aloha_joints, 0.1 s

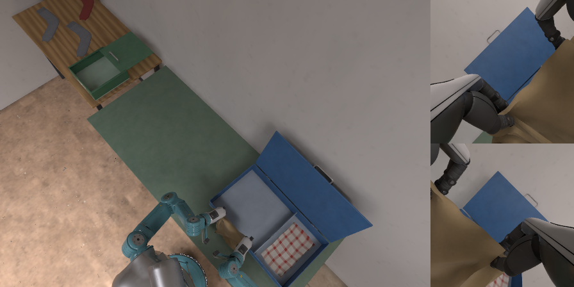R joints 74 27 -57 133 30 -109 67, 466 -78 337, 32 3 -95, 94 10 32, 4, tips 16 34 124, 22 52 126, 4 54 125. L joints 60 19 -42 134 19 -115 50, 466 95 337, 32 -3 -95, -94 10 -32, 2, tips 15 -31 125, 22 -48 125, 2 -48 126. Torso joints 341. Base. Camera 216 -39 1827, 29 28 -91, 76 -65 4
[1.047, 0.338, -0.729, 2.342, 0.327, -2.011, 0.866, 0.02, 0.015, -0.031, 0.125, 0.022, -0.048, 0.125, 0.002, -0.048, 0.126, 1.294, 0.466, -0.999, 2.315, 0.515, -1.906, 1.168, 0.04, 0.016, 0.034, 0.124, 0.022, 0.052, 0.126, 0.004, 0.054, 0.125, 0.341, 0.000, 0.000, 0.000]

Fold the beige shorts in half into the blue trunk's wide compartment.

[1.072, 0.426, -0.850, 2.422, 0.396, -2.018, 1.029, 0.00, 0.019, -0.067, 0.110, 0.019, -0.026, 0.114, 0.006, -0.037, 0.119, 1.312, 0.510, -1.097, 2.397, 0.550, -1.917, 1.291, 0.00, 0.019, 0.067, 0.110, 0.019, 0.028, 0.114, 0.005, 0.046, 0.120, 0.342, 0.000, 0.000, 0.000]
